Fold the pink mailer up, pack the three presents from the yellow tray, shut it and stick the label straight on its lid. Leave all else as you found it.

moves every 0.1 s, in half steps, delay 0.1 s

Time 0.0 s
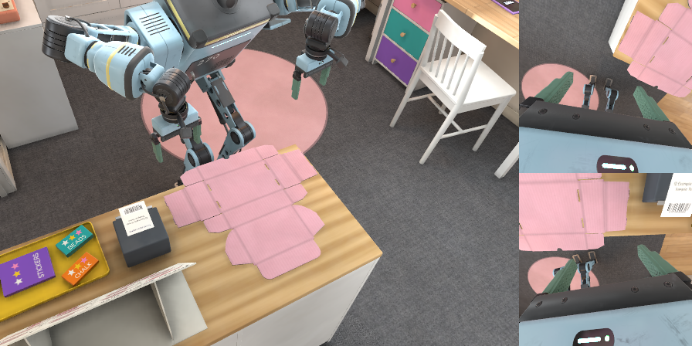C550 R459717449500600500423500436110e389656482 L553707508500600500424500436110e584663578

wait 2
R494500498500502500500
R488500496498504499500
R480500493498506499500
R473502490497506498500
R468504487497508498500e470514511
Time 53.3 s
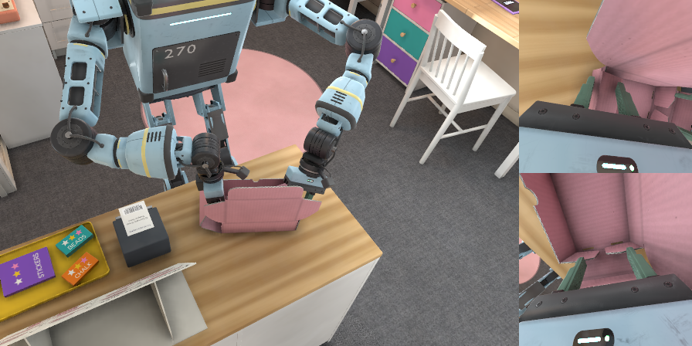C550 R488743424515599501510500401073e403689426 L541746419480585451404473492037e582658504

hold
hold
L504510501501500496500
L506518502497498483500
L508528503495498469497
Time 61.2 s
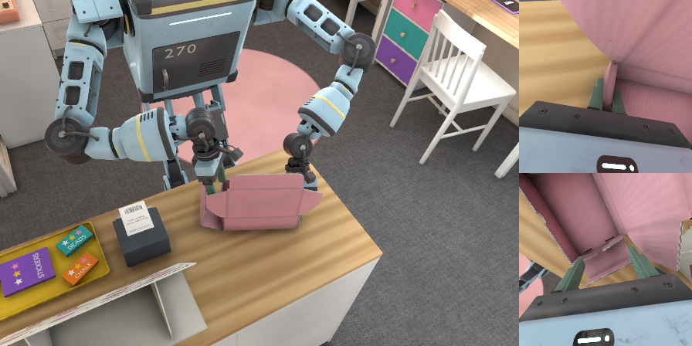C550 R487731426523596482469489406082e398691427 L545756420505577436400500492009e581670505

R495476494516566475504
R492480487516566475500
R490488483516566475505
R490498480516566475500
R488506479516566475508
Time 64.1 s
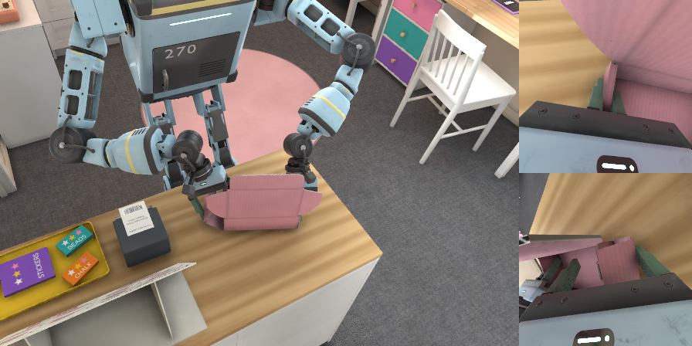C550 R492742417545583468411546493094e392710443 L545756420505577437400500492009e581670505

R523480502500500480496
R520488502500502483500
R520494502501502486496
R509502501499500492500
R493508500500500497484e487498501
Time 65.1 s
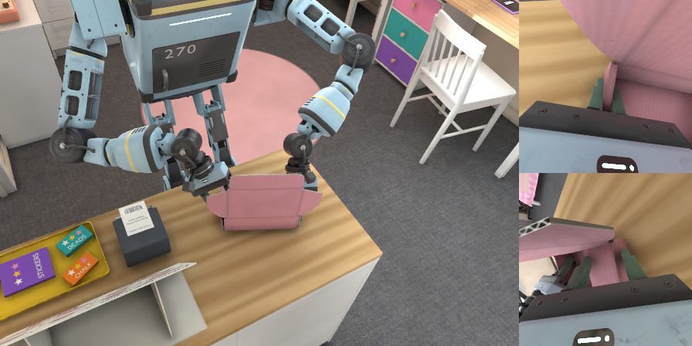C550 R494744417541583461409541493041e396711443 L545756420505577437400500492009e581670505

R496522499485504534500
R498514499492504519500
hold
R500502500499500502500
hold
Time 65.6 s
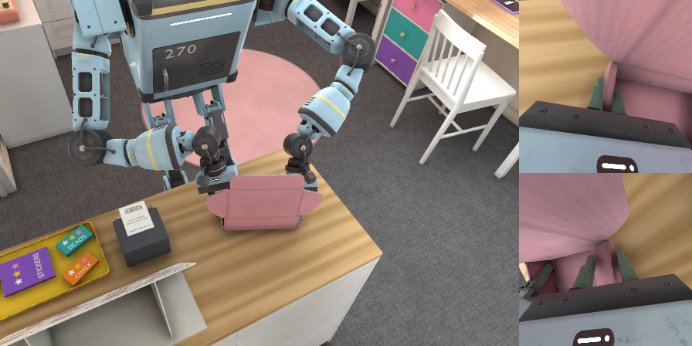C550 R493746417527585455404526493038e403711443 L545756420505577437400500492009e581670505

hold
R498512499494502515500
R498524499488502531494
R498540499490500535495e553496499 L501502498
R496548499494500535500e549494501
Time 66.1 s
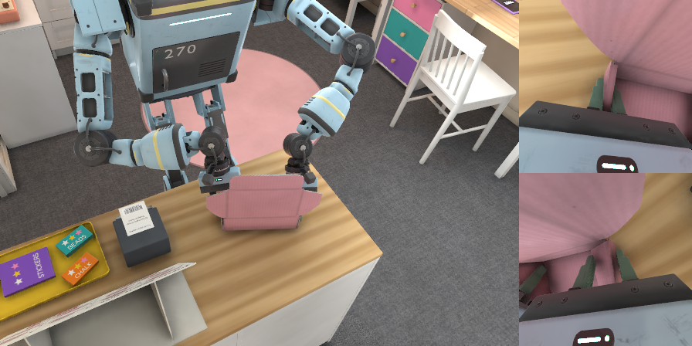C550 R493750417514585450401511492032e410711442 L545756420505577437400500492009e581670505

R487532498497500528500
R481510499499500519467
R481502499
R485500497499502504500
hold
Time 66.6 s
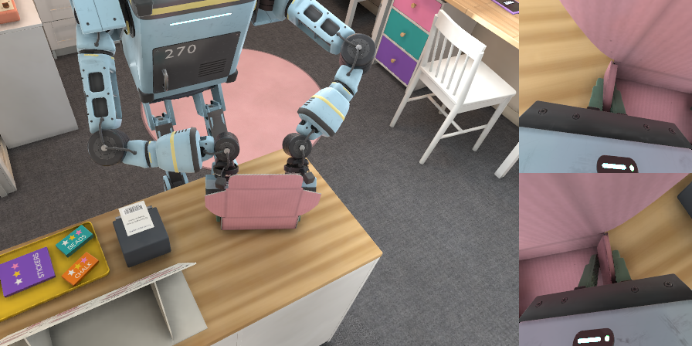C550 R490754417500586448400495492010e413710442 L544756420504577437400499492009e581670505

R497502500500500500500 L506502499
hold
hold
hold
hold
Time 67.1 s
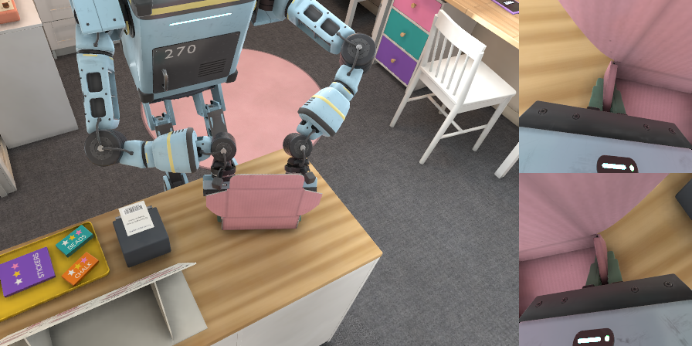C550 R490755417501586448400496492009e413710442 L544756420504577437400499492009e581670505

R500504500490500497500
R500506500480500490508
R499510502479498492500
R499518502484496495500
R498526503488498499500
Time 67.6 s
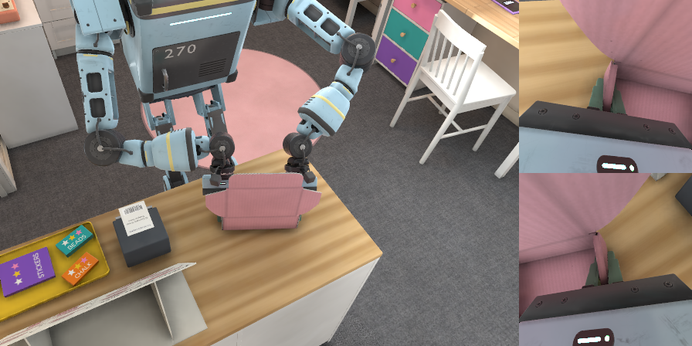C550 R491755417504580440400500493010e411712444 L544756420505577437400500492009e581670505

R498532503488498499500
hold
R496524505491498499504
R496510505
R496496505
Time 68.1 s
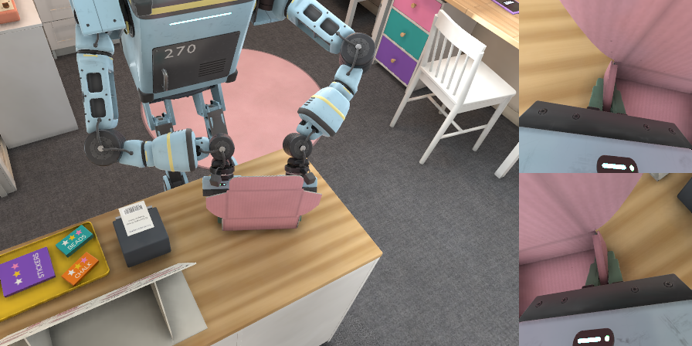C550 R491756417504579439400500493009e411712444 L544756421505578438400500492009e581669505

R496494505e495498496
R500496503
hold
hold
L507498497
L507486497500498500515
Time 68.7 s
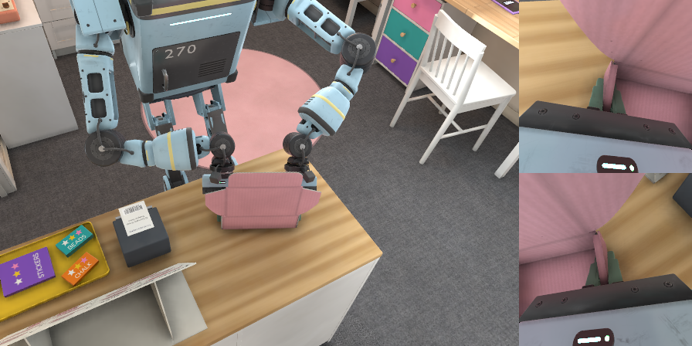C550 R490755417503578437400500494009e411712444 L544755421504577436400500493009e581670506

L505460506504498501500
L500434517509498501500
L498424523510500500500e515430506
R500502497497498500500 L498420523511504498500e513422507
R507502483497490500500 L490414525517524487500e504404501
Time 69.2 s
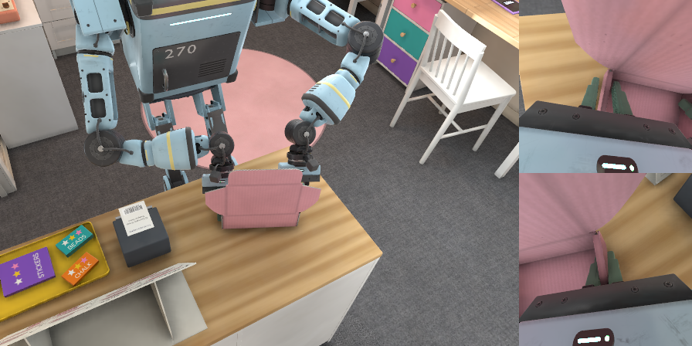C550 R490755417505577437400500493009e411712444 L545741424505580440400500492024e585655508

R515502469498482499500 L483406527524548478503e494384498
R518502461498478499500 L479396522524560473500e479376495
R518502461497478498500 L479396509524560473503
R519502464498480499500 L478398496526558472500
R518502461496480499500 L480398483526558472503
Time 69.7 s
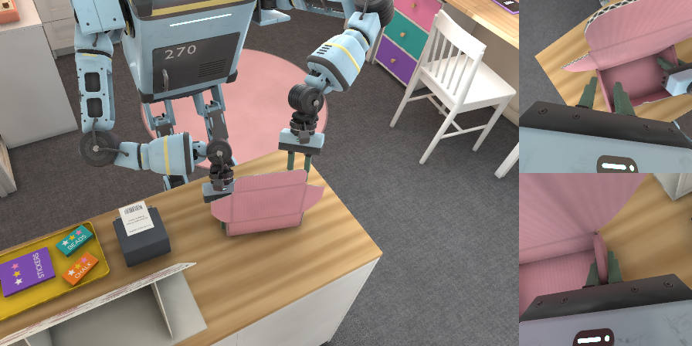C550 R494755409515578439403500476009e409708439 L540714429500590456410519538030e580626507

R520502462497478498500 L480406466526560474500
R517502463498480499500 L483414448526560474507
R513502472497486498500 L490444429524558473500e432498434
L498478414523554475500e422518424
Re498496499 L501498434516538482500
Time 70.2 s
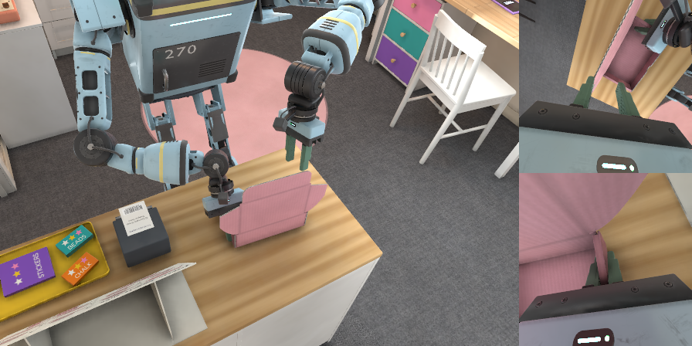C550 R499755401525577442408500461009e408705437 L536693415505597477449523583040e563622493

L500502473506518492500
R500502500 L502498494
hold
hold
R500504500498500499500 L499536504502502501500
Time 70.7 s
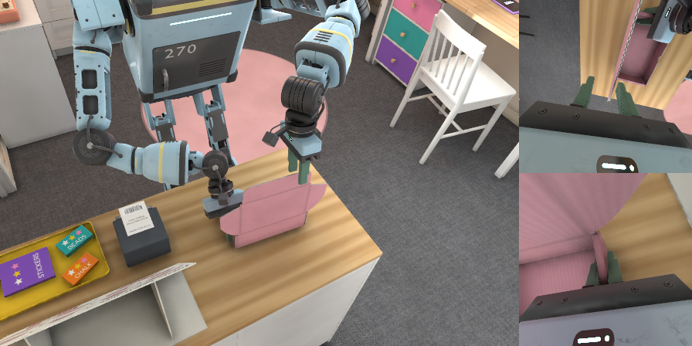C550 R499755401525577442408500461009e408704436 L536693409508598481461521590040e560623490

L499590514508504503460
L501592516
L501544506
L500506500500500500500
hold
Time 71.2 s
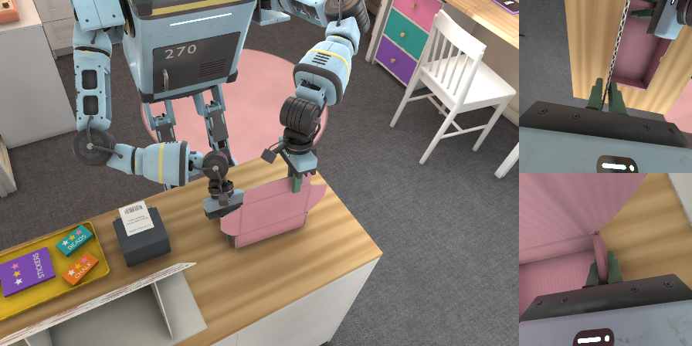C550 R498755401524578442408500462009e408704436 L536707412506599484462517591003e562631488

hold
hold
hold
hold
L502502501486502492500
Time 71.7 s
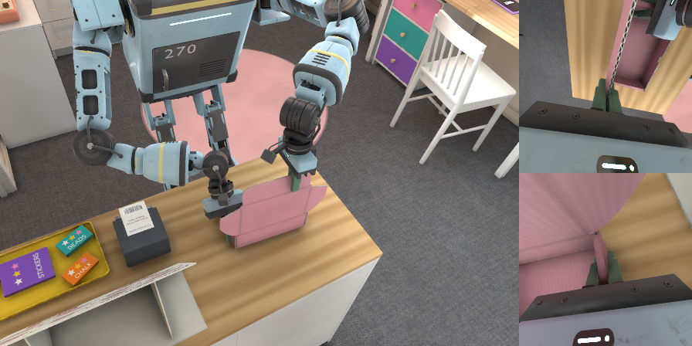C550 R498755401524578442408500462009e408704436 L536707412506599485462516591002e562632488

L502504504465500484500e516456526
L503504507452500478500
L503504507449502475500
L506506502450502476500
L506508499454500479500e492492497
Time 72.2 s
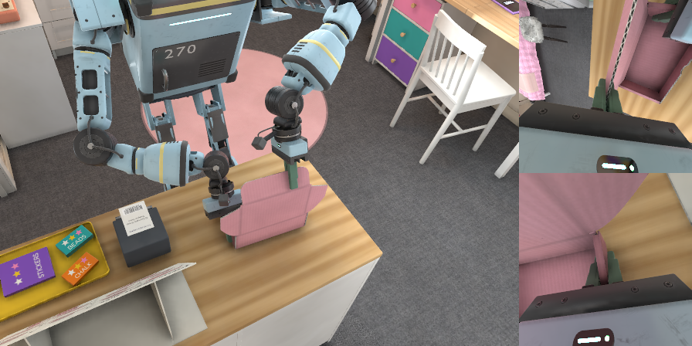C550 R499755401524578443408500462009e409704436 L536708413523579444469561573002e564621493

L507508497454500479500e495512489
L507508497454500479500
L507512493449500475500
L510512490443500473500
L509514487437498471500e480590463
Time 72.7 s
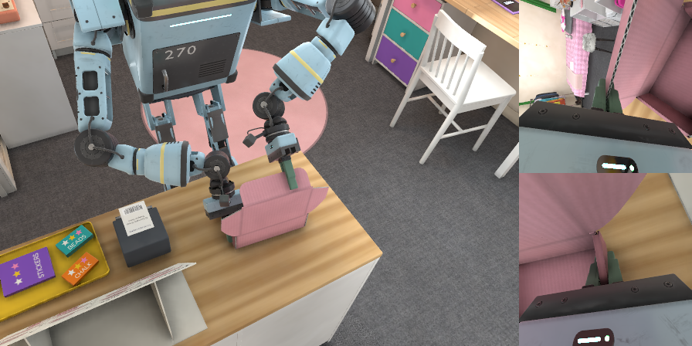C550 R499755401523579443407499462009e409705436 L536709412533543416484590539002e564632489

L513518482426498469500e462612457
L511520481425498468500e446624459
L504518491452498478500
L504510501489496495500
L505502511537496514500e551476529
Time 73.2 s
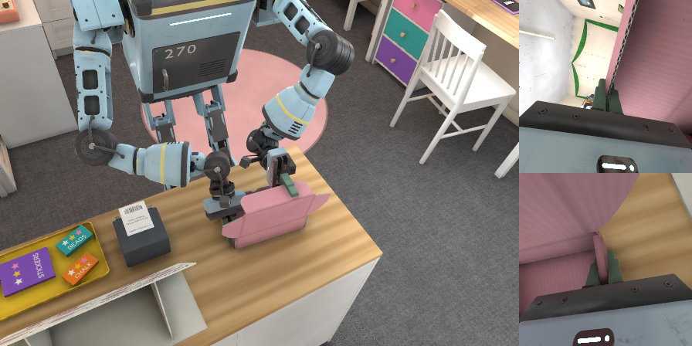C550 R499756401523579443408500462010e409704436 L537711408537494407502600494002e556654482

L500498517570496529500e591454558
L499494514577498531500e586458562
L500494507569500528500e560474551
L495488516555502523516e542478538
L487470538531502512500
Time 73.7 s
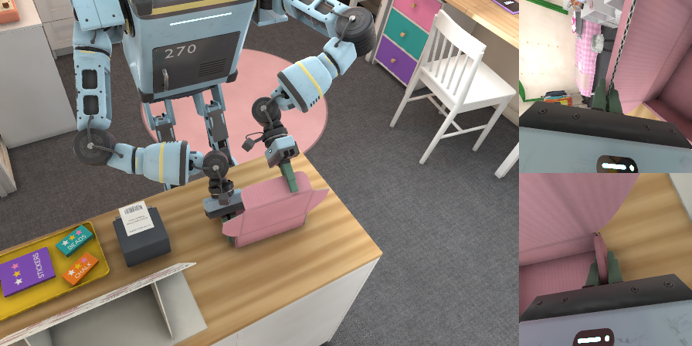C550 R499755401525577441408500461009e408705436 L536708413532557424478582552013e574644495

L480454552515502506524
L478440551517502507500
L481450540519500508500
L492476519511500505500
L498494503504500501500
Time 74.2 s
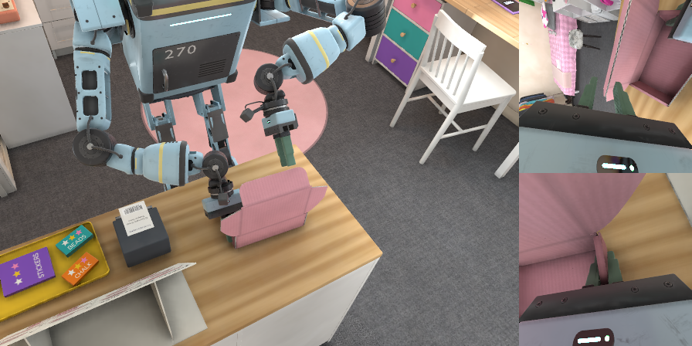C550 R498755401525577441408500461009e408705436 L532697423528567431475575562030e577634500

L500500500
hold
R500498500 L515506513509500504500
R500492500 L544516542532500513500
R499474504500500500515 L567524561549500521503e543482563
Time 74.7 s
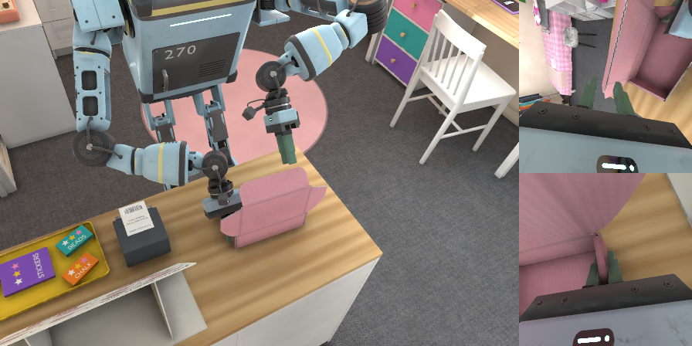C550 R498754401525577441408500461009e408705436 L538700429523579443470562573030e581633505

R496444512504500501500 L579530562554500521500
R494428518508500503500 L582536547554500521504
R490426520509500504500 L582546523554500524500
R470434511510508503500e487474481 L565540505543500519500
R426458496510524500500e455482487 L532522501523500509500
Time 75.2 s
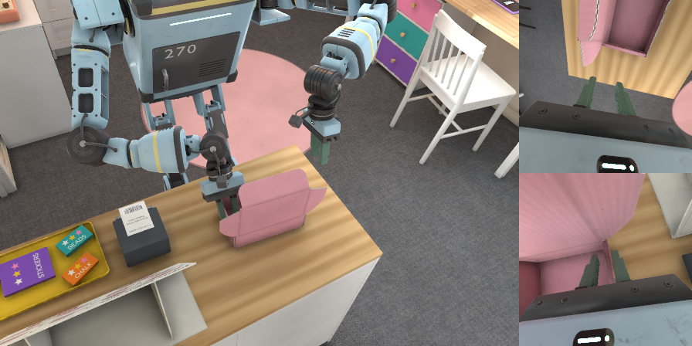C550 R493736405521581446406501465024e405699432 L559710437507598483463518591034e587636513

R390476485508534499508e428492497
R376486480510538497500e416494503
R380490475510538497509e418490505 L497498500498500499503
R382494472510538500500e420486509
R380496468510538500509e419482513
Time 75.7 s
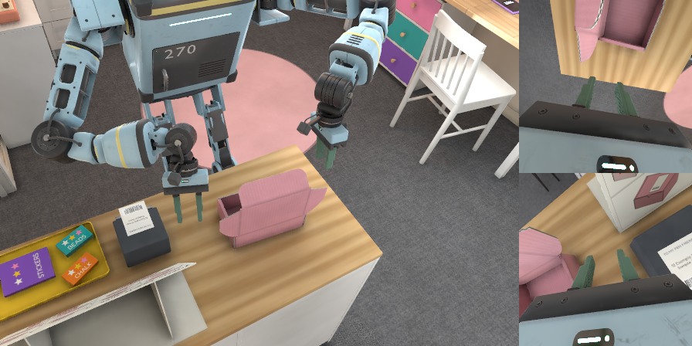C550 R460732399504586449400505500048e384696433 L558709437507598484463518591037e587636513

R381496466508538499500e421478517
R381502466508540499508e423476518
R383504464510538497500e427472519
R383508464510538497509e430470521
R383508464508538499500
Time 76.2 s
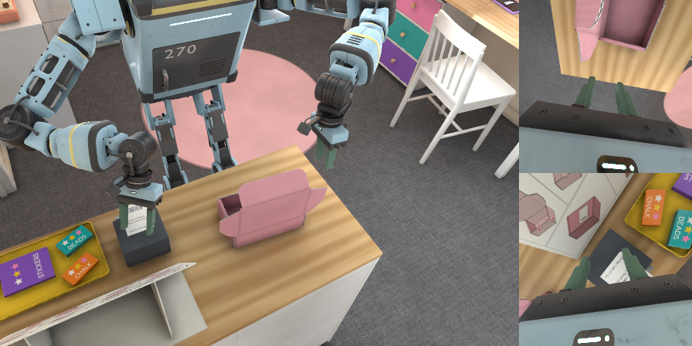C550 R431733390490589456406506533067e363689438 L558710437507598484463518591037e587636513

R383510464508538499508
R384516466508536499500
R383518464508538499508
R386520467508538499500
R385524468507538497509e465468517
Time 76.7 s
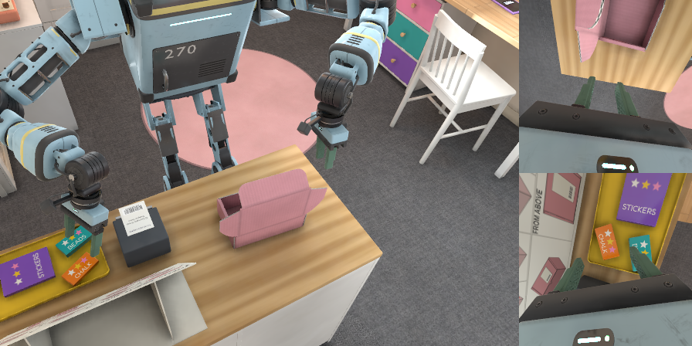C550 R396738380478593471426503567090e349681445 L558710437507598484463518591037e587636513

R381528470507538497500
R381528473507538497517
R383532477508536496500
R407528482507530497500
R454514492
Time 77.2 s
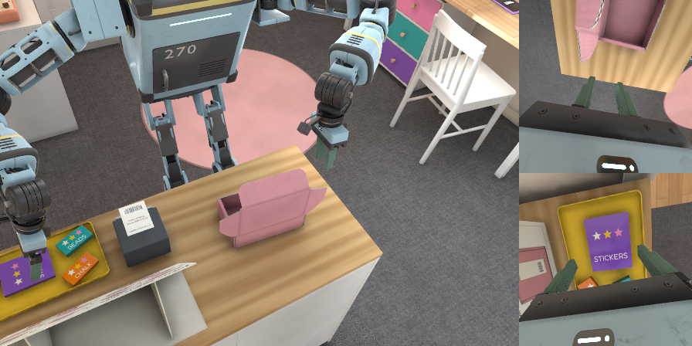C550 R367745375474595485451500587109e344677448 L558710437507598484463518591037e587636513

hold
hold
hold
hold
hold
hold
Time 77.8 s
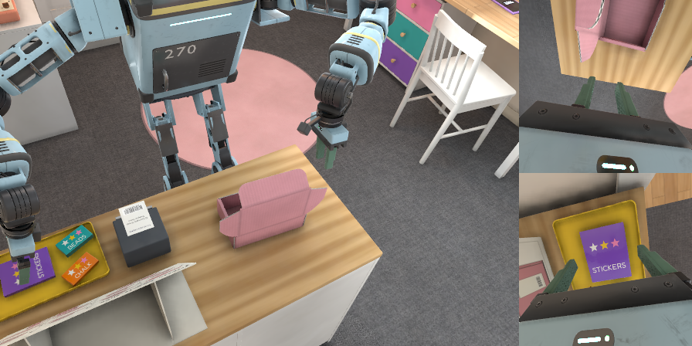C550 R367745375473595485450500587109e344676448 L558710437507598484463518591037e587636513

L500498500
hold
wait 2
R500524497
R499548494500502500500
R498552496
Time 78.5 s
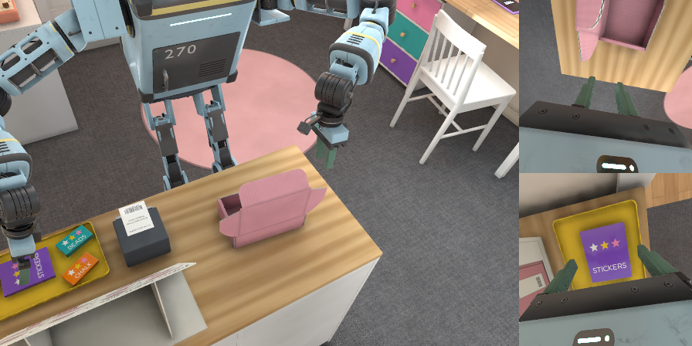C550 R367749374473595485450500587109e345679448 L558709437507598484463518591037e587636513

R500540497
R500526500
R500512500
R500504500
hold
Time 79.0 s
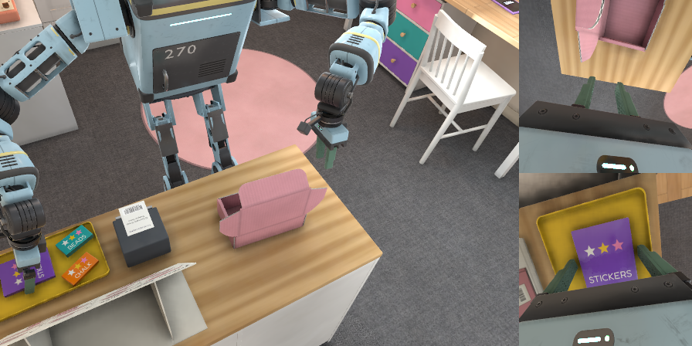C550 R367757374473595485451500587109e347682448 L558709437507598484463518591037e587636513

hold
R500500500500500500479
hold
hold
hold
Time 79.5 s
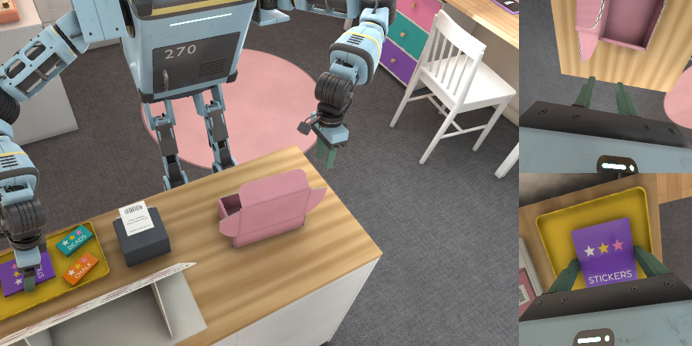C550 R367757374473595485451500587094e347683448 L558709437507598484463518591037e587636513

hold
R502500501500500500492
hold
R500500500
hold
R500496500
R500472500
R506446502500498500500
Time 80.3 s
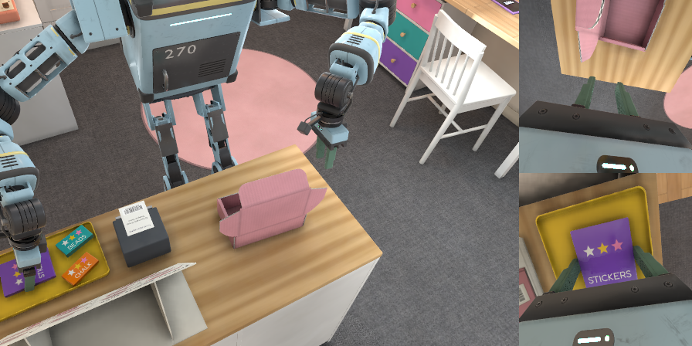C550 R367756374473595485451500587094e347681448 L558709437507598484463518591037e587636513

R540432509500488500500
R575432520502476501500
R592438527502472501500e504486491
R595446532503472500500e509492487
R597452536503472500500
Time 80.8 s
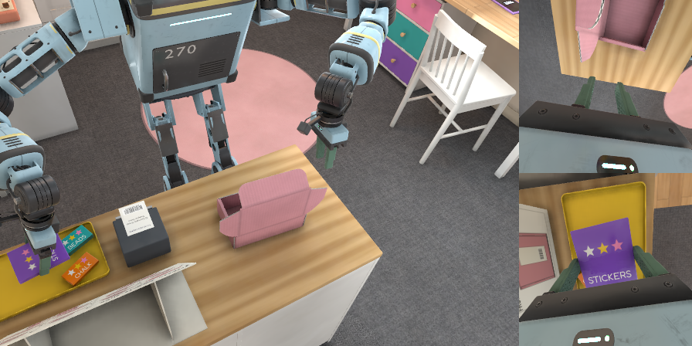C550 R386737379476595480434499575094e346677446 L558709437507598484463518591037e587636513

R601460541503470500500
R603464542500470500500
R603470545500470500500
R605476546501472498500
R603482545501472498500e552524473
